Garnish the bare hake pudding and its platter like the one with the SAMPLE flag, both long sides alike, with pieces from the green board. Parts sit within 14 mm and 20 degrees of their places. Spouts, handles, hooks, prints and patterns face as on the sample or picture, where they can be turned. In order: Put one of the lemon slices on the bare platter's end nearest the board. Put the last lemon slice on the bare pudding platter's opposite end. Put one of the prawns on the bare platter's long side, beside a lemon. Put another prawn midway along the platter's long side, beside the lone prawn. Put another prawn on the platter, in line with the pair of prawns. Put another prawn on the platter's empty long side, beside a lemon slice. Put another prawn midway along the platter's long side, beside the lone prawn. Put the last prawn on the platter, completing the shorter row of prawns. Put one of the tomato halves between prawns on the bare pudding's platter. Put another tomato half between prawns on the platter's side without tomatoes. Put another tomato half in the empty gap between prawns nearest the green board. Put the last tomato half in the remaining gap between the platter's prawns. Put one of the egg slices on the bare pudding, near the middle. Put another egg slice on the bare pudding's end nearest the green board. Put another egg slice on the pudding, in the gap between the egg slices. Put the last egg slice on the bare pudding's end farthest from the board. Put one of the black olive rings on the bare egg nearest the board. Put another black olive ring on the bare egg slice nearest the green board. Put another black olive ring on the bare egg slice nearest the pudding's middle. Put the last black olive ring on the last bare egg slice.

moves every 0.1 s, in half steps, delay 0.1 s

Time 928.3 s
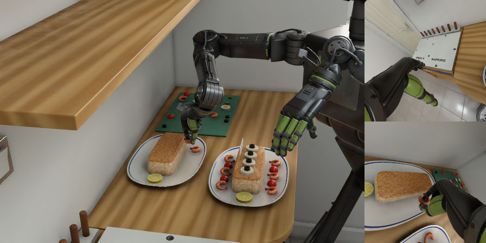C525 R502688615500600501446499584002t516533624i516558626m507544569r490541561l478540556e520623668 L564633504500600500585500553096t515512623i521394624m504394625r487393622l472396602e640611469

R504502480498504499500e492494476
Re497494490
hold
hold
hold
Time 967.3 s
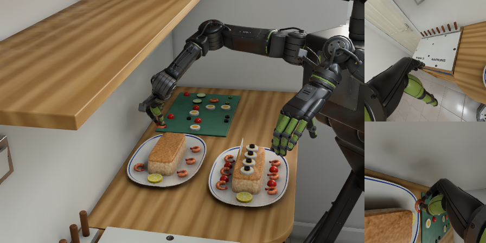C525 R471687649525594525430499572002t515534625i516559626m506544569r490541561l479540556e525617679 L564633505500600500585500553096t515512623i521394624m504394625r487393622l472396602e640611469

R460508416500530500500
R465510429500526500500
R475508448499520502500
R486504464499514502500
R493500484
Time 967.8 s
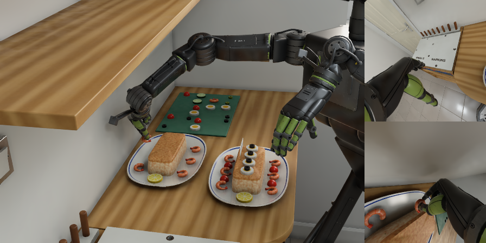C525 R462689629530594518450499587002t515534625i516559626m506544569r490541561l479540556e515620649 L564633504500600500585500553096t515512623i521394624m504394625r487393622l472396602e640611469

hold
hold
hold
R502498501
hold
R504498501
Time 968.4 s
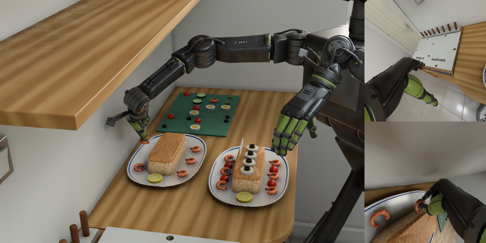C525 R461689628530594517451499587002t515534625i516559626m506544569r490541561l479540556e515621646 L565633504500600500585500553096t515512623i521394624m504394625r487393622l472396602e640611469

hold
R503498503
hold
hold
R502500501
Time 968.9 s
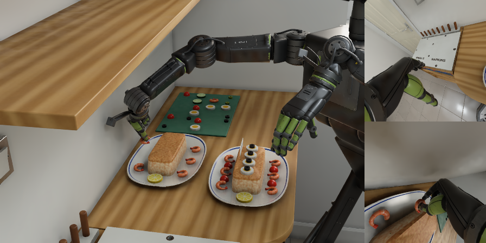C525 R461690629530594517451499587002t515534625i516559626m506544569r490541561l479540556e515621646 L565633504500600500585500553096t515512623i521394624m504394625r487393622l472396602e640611469

R504518506
R505540510
R505554510
R503558503
R504544500
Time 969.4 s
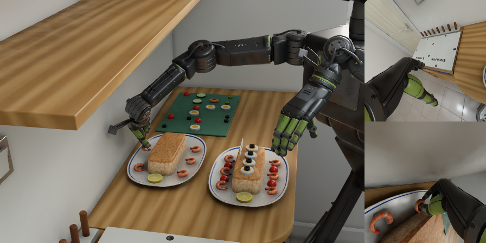C525 R461699630530594517451499587002t515534625i516559626m506544569r490541561l479540556e515625646 L565633505500600500585500553096t515512623i521394624m504394625r487393622l472396602e640611469

R504526501
R502512501
R502506501
hold
hold
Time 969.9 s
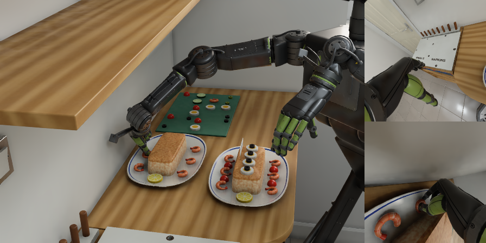C525 R462705630530594517451499587002t515534625i516559626m506544569r490541561l479540556e515630644 L565633504500600500585500553096t515512623i521394624m504394625r487393622l472396602e640611469

hold
Rt501505499i501496499m500500499l500500499
Rt500502500i500499500l500500499
Rt500499500i500501500m500500501l500500501
Rt500497500i499503500m500500501l500500501
Rt500495500i499505500
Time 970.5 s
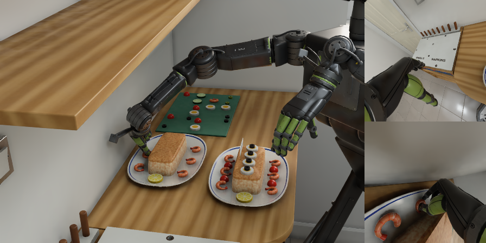C525 R462705630530594517451499587003t514534625i516559626m506544569r490540561l479540555e515630643 L565633504500600500585500553096t515512623i521394624m504394625r487393622l472396602e640611469

Rt501494499i499507499m500500502r500500502l500500501
Rm500499503l500500502
Ri500505499m500499503r500500503
R504494501t502497500i500501500m500500502l500500502
R502480501t502498500i500499500m500500501r500500502e497484497
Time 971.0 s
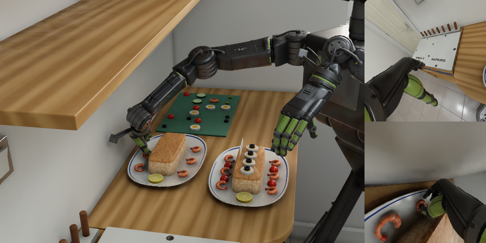C525 R461705630530594517451499587011t514528624i515566625m506544573r491540563l478540557e516630643 L565633504500600500585500553096t515512623i521394624m504394625r487393622l472396602e640611469

R502460501t501501500m500500501r500500502
R507442505499494502500t500502500
R511434515499486502500l501499501
R523444539499476504500t499502500
R534464561496466505500
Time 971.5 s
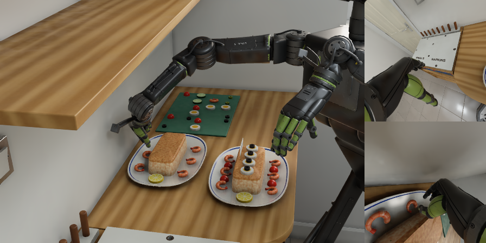C525 R462694631528594519447499585011t516528624i515565625m506544574r491540566l478540559e515622650 L564633504500600500585500553096t515512623i521394624m504394625r487393622l472396602e640611469

R542482574494464504500
R546492576495464502500
R546496574495462502500
R545496571495462502500
R547496572495462502500
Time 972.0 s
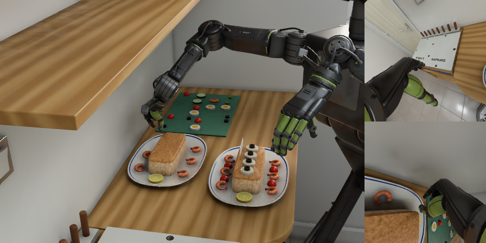C525 R473690650517596522422499563009t515530624i515565625m506544574r491540566l479539560e527617682 L565633505500600500585500553096t515512623i521394624m504394625r487393622l472396602e640611469

R546496574495464502500
R546496574493464502500
R545496573493464502500
R544496575493464502500e624534572
R546496576494462500500
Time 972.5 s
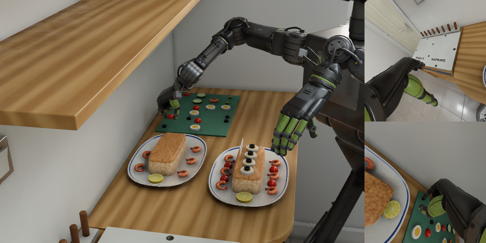C525 R484689670507597521405500532009t515530624i515565625m506544574r491540566l479539560e553622708 L565633505500600500585500553096t515512623i521394624m504394625r487393622l472396602e640611469

R546498576494462500500
R546496576494464500500
R546496576494464500500e612504520
R544496575494462500500e599496510
R544496575493462497500e584484505
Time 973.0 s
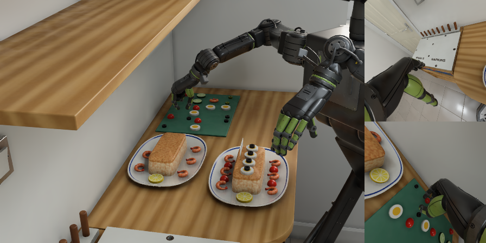C525 R496689690500599517400500498009t515530624i515565625m506544574r491540566l479539560e587628719 L565633505500600500585500553096t515512623i521394624m504394625r487393622l472396602e640611469

R543496577493462497500e564474501
R541498576494462498500e554480499
R541496576494462498500e542502497
R542494574494462498500e530528494
R541498572494462498500
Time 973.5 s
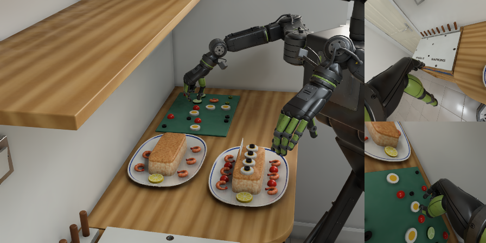C525 R507689711497599510407501464009t515530624i515565625m506544574r491540566l479539560e604624719 L565633505500600500585500553096t515512623i521394624m504394625r487393622l472396602e640611469

R541504572493462495500
R541510572493462495500
R538518568495460496500
R537528564497462497500
R532532555498466495500
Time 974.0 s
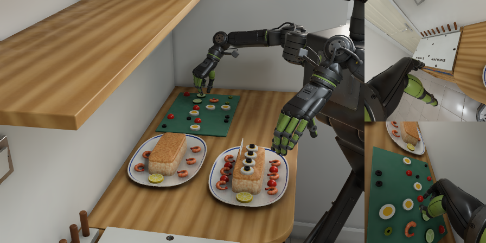C525 R519692731497600503425500434009t515530624i515565625m506544574r491540566l479539560e603633718 L565633505500600500585500553096t515512623i521394624m504394625r487393622l472396602e640611469

R527532547498470495500
R519526535500478496500
R513518522499486497500
R507508509501492498500
hold
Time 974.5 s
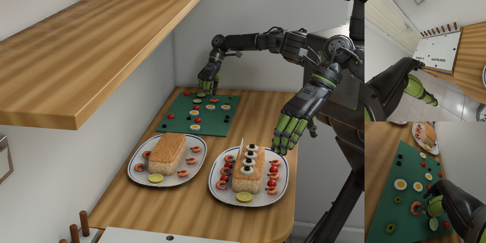C525 R525700742500600500442500418009t515530624i515565625m506544574r491540566l479539560e592637718 L565633505500600500585500553096t515512623i521394624m504394625r487393622l472396602e640611469

R503498499
hold
R500498500500500500500
hold
R499500497
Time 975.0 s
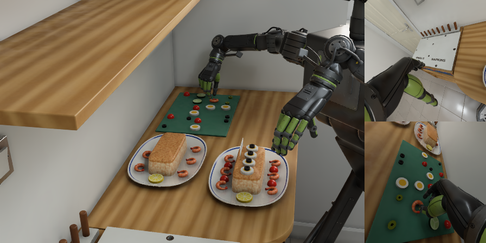C525 R526700742500600500444500417009t515530624i515565625m506544574r491540566l479539560e591637718 L565633505500600500585500553096t515512623i521394624m504394625r487393622l472396602e640611469

R501504498
R500508500500502500500
R498508499
R499508497
R501510498
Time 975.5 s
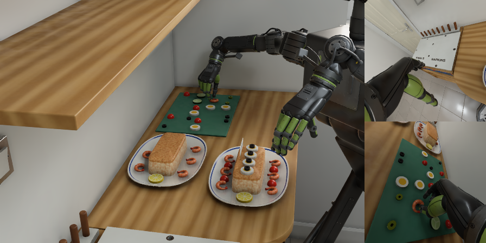C525 R525702742500600500443500418009t515530624i515565625m506544574r491540566l479539560e590638717 L565633505500600500585500553096t515512623i521394624m504394625r487393622l472396602e640611469

R501510498
R501508498
R501508498
R501508498
R501508498
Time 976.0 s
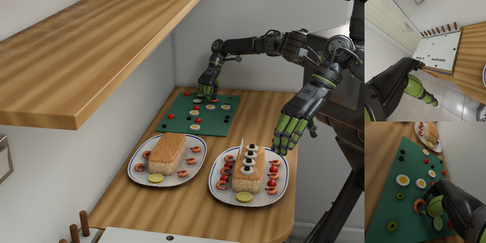C525 R525706742500600500443500418009t515530624i515565625m506544574r491540566l479539560e589639717 L565633505500600500585500553096t515512623i521394624m504394625r487393622l472396602e640611469

R501508498
R502496501i500500501
R502496501
hold
hold
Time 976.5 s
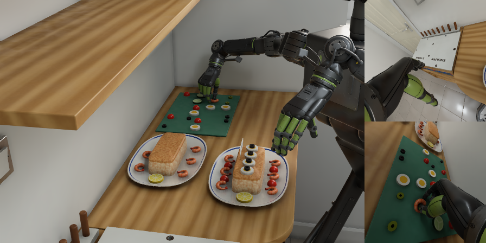C525 R525706742500600500443500418009t515529624i515565626m506544574r491540566l479539560e588639717 L565633505500600500585500553096t515512623i521394624m504394625r487393622l472396602e640611469

hold
Ri499500500
R503500499t500504500i500494500
hold
R503502499i501493500
Rt500503500i501493499
R502502501t500503500i501493499
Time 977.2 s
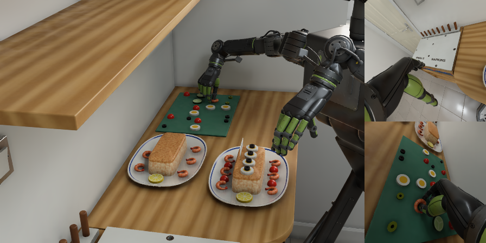C525 R525706742500600500443500418004t515533624i515560626m506544574r491540566l479539560e589640717 L565633505500600500585500553096t515512623i521394624m504394625r487393622l472396602e640611469

Rt500502499i501495498
Rt501503499i501495498m500500497r499500498l500500498
Rr500500497
Rt501505499m500500497l500500497
Rt500505499m500500497r500500497
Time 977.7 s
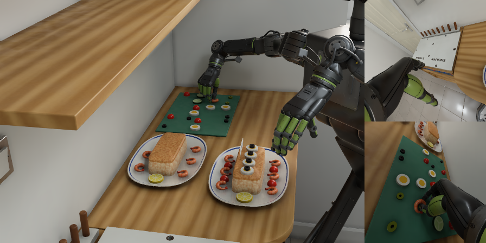C525 R525706742500600500443500418003t515533624i516558625m506544572r490540564l479539558e588640717 L565633505500600500585500553096t515512623i521394624m504394625r487393622l472396602e640611469

R503494499
R503484499t500504499m500500498r499501498l500501498
R498470495500504500500
R494460487500512500500
R490458477500522500500
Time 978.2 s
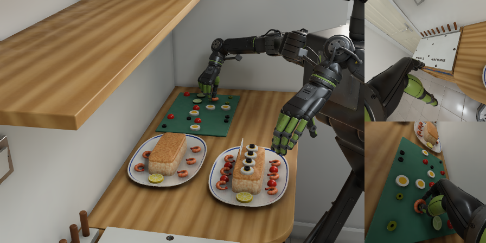C525 R525703742500600500442500418002t515533624i516558625m506544569r490541561l478540555e590638717 L565633505500600500585500553096t515512623i521394624m504394625r487393622l472396602e640611469

R481462465502530501500
R476466456502536501500
R473472449499538502500
R471476448499540502500
R471478448499540502500
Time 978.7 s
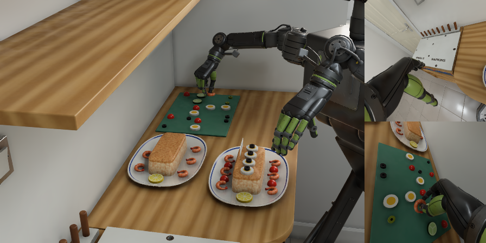C525 R519694733500600500422500438002t515533624i516558625m506544569r490541561l478540555e602634718 L565633505500600500585500553096t515512623i521394624m504394625r487393622l472396602e640611469

R473478449500540500500
R473482449500540500500
R472484446500540500500
R470486445499540502500
R470488445501540503500
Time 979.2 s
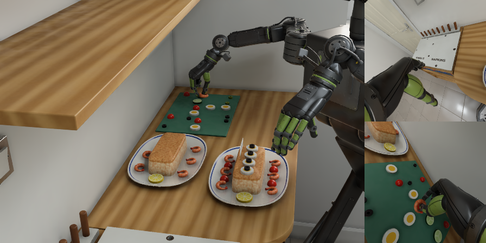C525 R511689720500600500404501470002t515533624i516558625m506544569r490541561l478540555e606625718 L565633505500600500585500553096t515512623i521394624m504394625r487393622l472396602e640611469

R470490445500538500500
R470492443500538500500
R470492443499540502500
R472492446499540502500
R469494447500540500500
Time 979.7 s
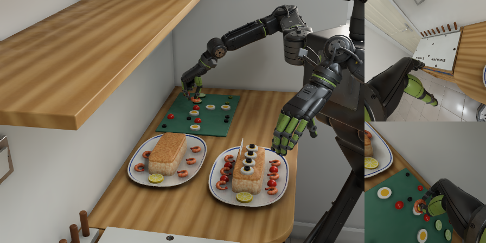C525 R503687705500600501400500506002t515533624i516558625m506544569r490541561l478540555e598615719 L565633505500600500585500553096t515512623i521394624m504394625r487393622l472396602e640611469

R469494447502542501500e442528499
R470496445501542503500e436526494 Le500500500
R470496445501540503500e430516492
R470494445499538502500e417508483
R472498446500540500500t501505499m500500499e411508476
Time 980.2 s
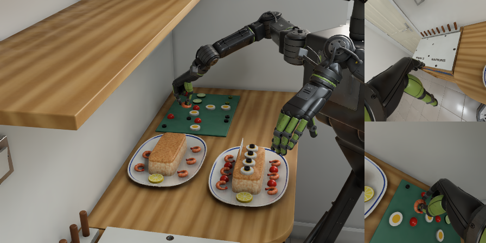C525 R494686691499600501409499542002t515533624i516558625m506544569r490541561l478540555e582620719 L565633505500600500585500553096t515512623i521394624m504394625r487393622l472396602e640611469

R472498446500540500500
R470498445500540500500
R472498446500540500500
R472498446502538501500
R472500446502538501500
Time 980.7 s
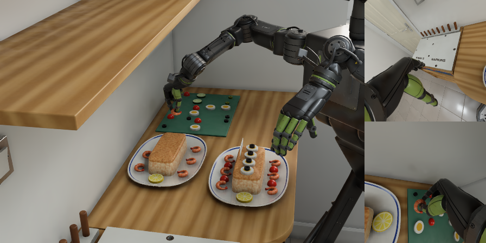C525 R486686676500600500430500572002t515533624i516558625m506544568r490541561l478540555e557621711 L564633505500600500585500553096t515512623i521394624m504394625r487393622l472396602e640611469

R474500445500538500500
R474500445500540500500
R473502447500540500500
R472504446502538501500
R474506451501536503500
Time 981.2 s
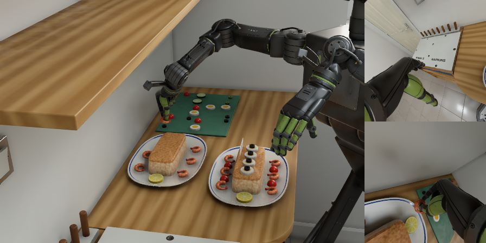C525 R477687662500600501461500592002t515533624i516558625m506544568r490541561l478540555e536620694 L564633505500600500585500553096t515512623i521394624m504394625r487393622l472396602e640611469

R478506457499532502500
R483504466500526500500
R489502474500520500500
R494502483500512500500
Re492496486
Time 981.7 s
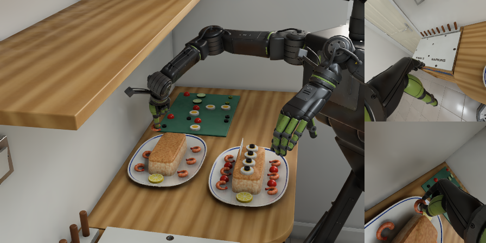C525 R471689651500600501487499599002t515533624i516558625m506544568r490541561l478540555e525622679 L564633505500600500585500553096t515512623i521394624m504394625r487393622l472396602e640611469

hold
hold
hold
R501520498500498500500
R502542494500496500500
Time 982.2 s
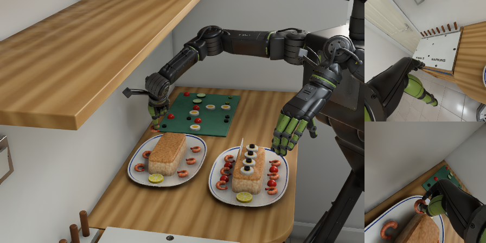C525 R471689650500600501489499599002t515533624i516558625m506544568r490541561l478540555e524621678 L565633505500600500585500553096t515512623i521394624m504394625r487393622l472396602e640611469

R501556496499496502500
R503558499
R504544501
R504526501
R503512499500500500500
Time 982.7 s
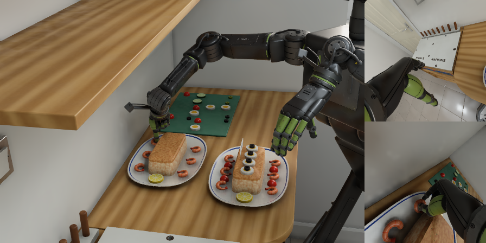C525 R470703650500600501487499599002t515533624i516558625m506544568r490541561l478540555e523627675 L564633505500600500585500553096t515512623i521394624m504394625r487393622l472396602e640611469

R503506499
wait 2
Rt500503499i500497499
Rt500501500i500499500
Rt500499500i500501500
Rt500497500i500503500
Rt500495500i499504500
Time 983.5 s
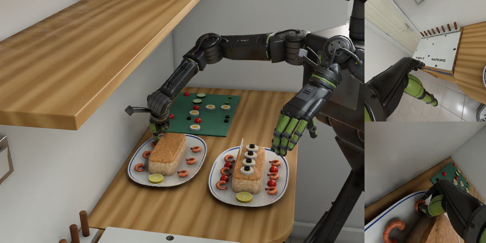C525 R470705650500600501487499599004t515533624i516559626m506544568r490541561l478540555e523628674 L565633505500600500585500553096t515512623i521394624m504394625r487393622l472396602e640611469

hold
hold
Ri500502500
R502494501i500502500
R502482501
